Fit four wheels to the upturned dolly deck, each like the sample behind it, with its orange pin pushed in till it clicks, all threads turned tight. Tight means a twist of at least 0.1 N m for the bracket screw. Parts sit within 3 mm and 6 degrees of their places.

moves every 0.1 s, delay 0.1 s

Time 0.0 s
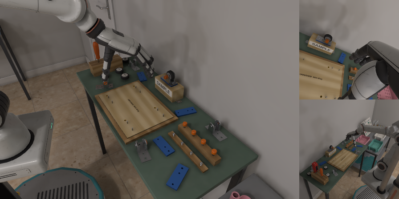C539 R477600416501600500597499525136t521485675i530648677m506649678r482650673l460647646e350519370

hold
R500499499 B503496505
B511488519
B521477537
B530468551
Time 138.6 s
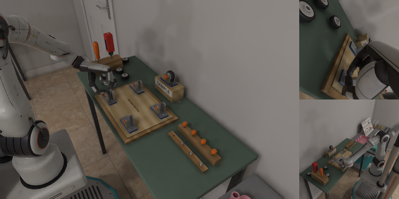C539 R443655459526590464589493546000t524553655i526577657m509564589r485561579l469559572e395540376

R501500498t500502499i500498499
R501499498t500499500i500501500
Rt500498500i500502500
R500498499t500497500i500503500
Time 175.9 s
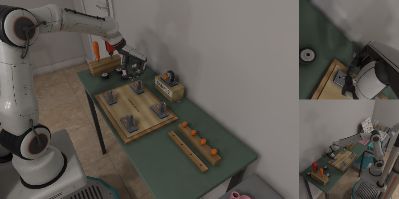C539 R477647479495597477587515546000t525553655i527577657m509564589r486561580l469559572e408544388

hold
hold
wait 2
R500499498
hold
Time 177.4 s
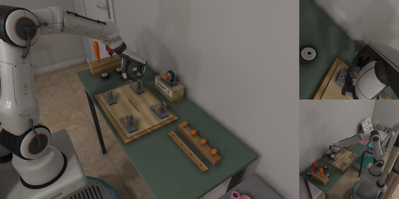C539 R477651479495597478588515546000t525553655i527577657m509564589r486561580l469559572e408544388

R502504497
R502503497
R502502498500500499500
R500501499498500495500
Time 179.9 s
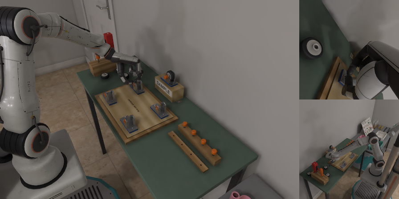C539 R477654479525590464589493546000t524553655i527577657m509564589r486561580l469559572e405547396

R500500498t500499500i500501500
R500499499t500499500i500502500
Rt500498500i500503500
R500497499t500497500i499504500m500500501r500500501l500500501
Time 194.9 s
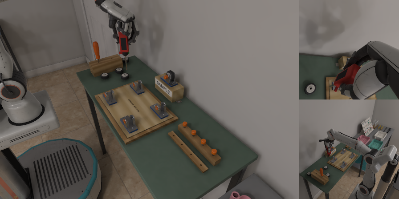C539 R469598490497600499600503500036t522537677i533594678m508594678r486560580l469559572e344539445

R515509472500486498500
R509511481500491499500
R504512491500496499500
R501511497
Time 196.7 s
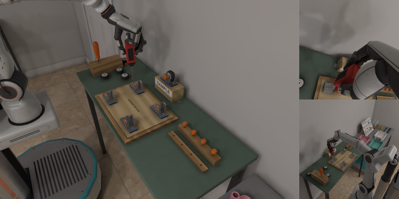C539 R476606480499600498598501519036t522537677i533594678m508594678r486560580l469559572e345539444

R502508501
R500506500
R499505499
R499503499
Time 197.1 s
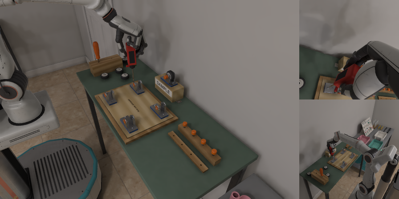C539 R477610480499600498598501519036t522537677i533594678m508594678r486560580l469559572e346540445

R500503500
R500503500t501530491r499501499
R499503499
R499504499
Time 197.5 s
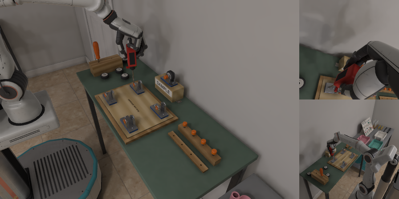C539 R477612480499600498598501519036t521537676i533594678m508595678r486561580l469559572e346540445

R499506499
R499508500
hold
R499508499
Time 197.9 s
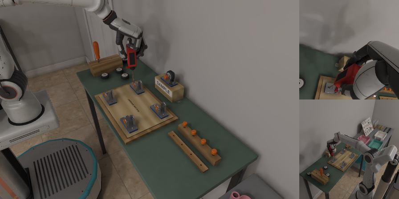C539 R477612480500600498598501519035t521537676i533594678m508595678r485561580l469559572e346539445

hold
hold
hold
hold
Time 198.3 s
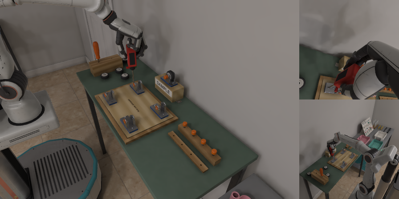C539 R477612480499600498598501519035t521537676i533594678m508595678r485561580l469559572e346540445

hold
hold
hold
R499507500
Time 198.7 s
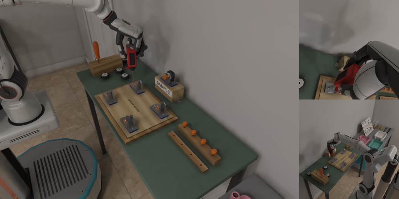C539 R477613480499600498598501519036t521537676i533594678m508595678r485561580l469559572e346540445

hold
R499507499
hold
R499507499
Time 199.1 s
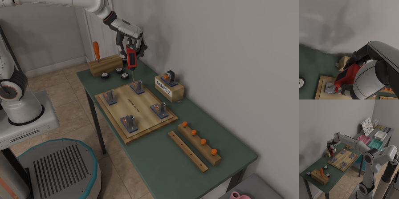C539 R477613480499600498598501519035t521537676i533594678m508595678r485561580l469559572e346540445

hold
hold
hold
hold
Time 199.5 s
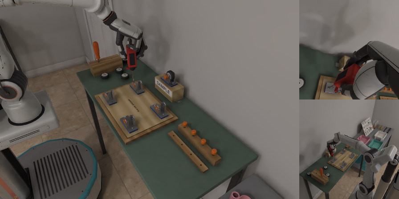C539 R477613480499600498598501519036t521537676i533594678m508595678r485561580l469559572e346540445

hold
hold
hold
hold
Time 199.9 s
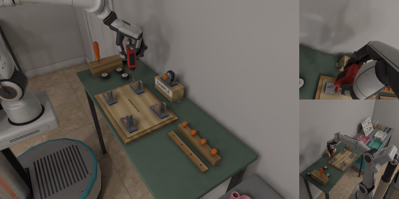C539 R477613480499600498598501519036t521537676i533594678m508595678r485561580l469559572e346540445

R499506499
hold
Rt503529491
R499506500
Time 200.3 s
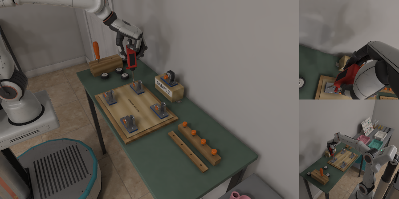C539 R477613480499600498598501519036t521537676i533594678m508595678r485561580l469559572e346540445

hold
R499506499
hold
R499506499
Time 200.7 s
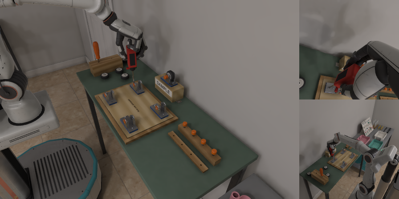C539 R477613480499600498598501519036t520537676i533594678m509595678r485561580l469559572e346540445

hold
Rt506530491
R499506499
hold
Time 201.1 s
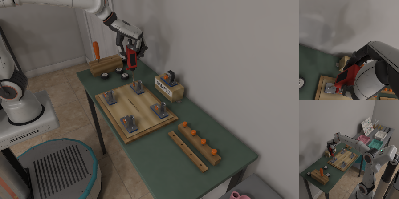C539 R477613481500600498598501520035t516537676i533592678m509596678r485561580l469559572e346540445

Rt512531492i499489497m499482494
Rt515531492
Rt518532492i498492498
hold
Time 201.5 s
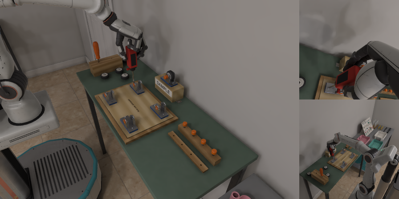C539 R477614481500600498598500521035t512536676i534590677m510596678r485561580l469559572e346540445

R499506499t519532491m498481493
hold
Rt520532491i498491497
Rt521532491
hold
Rt522533491
hold
R499504499t523533491
R499501499
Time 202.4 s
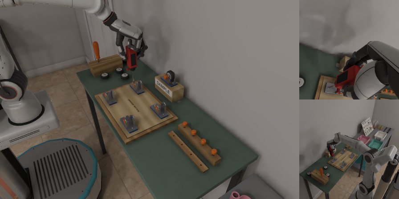C539 R477614480500600498598501522035t514536676i533590677m510596678r485561580l469559572e346540445

R499500499
R499498499500502500500
R499497500500498500500
R499496500500493500500
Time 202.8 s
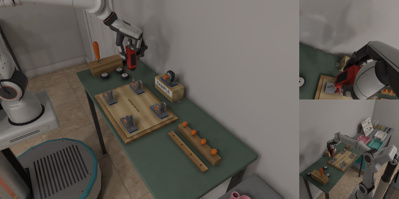C539 R477613480499600498597501523036t516536676i533591677m510596678r485561580l469559572e346540445

R499495500501490500500i498488496
R499494500501488500500
R499494500500487500500
R499494500500487499500
